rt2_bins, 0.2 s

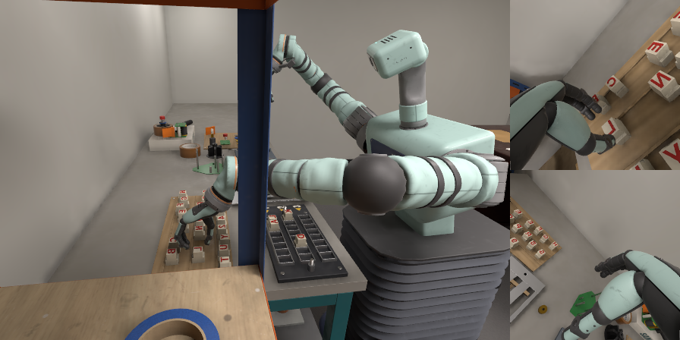R 468 -340 323, 0 0 -100, 100 0 0, 81, tips 13 -10 103, 18 89 104, 3 90 105. L 682 106 54, 0 0 -100, -100 0 0, 34, tips 13 -16 104, 18 -63 105, 3 -63 105. Base. Camera 637 689 470, -14 -92 -37, -99 15 2

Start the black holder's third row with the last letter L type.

0 128 128 128 128 128 128 0 128 128 128 128 128 128 128 128 128 127 127 119 128 128 128 157 128 126 128 128 130 128 128 130 128 128 128 128
